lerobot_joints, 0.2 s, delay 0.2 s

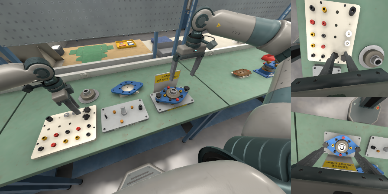R joints 115 65 -99 116 -75 98 -129, 500 -377 195, 1 0 -100, 0 100 0, 128. L joints 98 47 -98 113 94 -85 -10, 556 237 71, -1 -1 -100, 97 25 -1, 40. Torso joints 674. Base. Camera 130 -26 527, 63 -22 -74, -33 -95 0
{"right_j1.pos": 114.7, "right_j2.pos": 65.5, "right_j3.pos": -98.7, "right_j4.pos": 116.3, "right_j5.pos": -75.1, "right_j6.pos": 97.6, "right_j7.pos": -128.9, "right_grip.pos": 100, "left_j1.pos": 97.5, "left_j2.pos": 47.0, "left_j3.pos": -98.2, "left_j4.pos": 112.9, "left_j5.pos": 94.0, "left_j6.pos": -85.2, "left_j7.pos": -9.9, "left_grip.pos": 31, "t1.pos": 673.8, "forward.pos": 0.0, "left.pos": 0.0, "turn_left.pos": 0.0}

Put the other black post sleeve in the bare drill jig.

{"right_j1.pos": 114.6, "right_j2.pos": 65.4, "right_j3.pos": -98.8, "right_j4.pos": 116.3, "right_j5.pos": -75.2, "right_j6.pos": 97.5, "right_j7.pos": -128.9, "right_grip.pos": 100, "left_j1.pos": 97.5, "left_j2.pos": 57.2, "left_j3.pos": -99.5, "left_j4.pos": 106.7, "left_j5.pos": 93.0, "left_j6.pos": -85.7, "left_j7.pos": -26.2, "left_grip.pos": 31, "t1.pos": 674.5, "forward.pos": 0.0, "left.pos": -0.1, "turn_left.pos": 0.0}
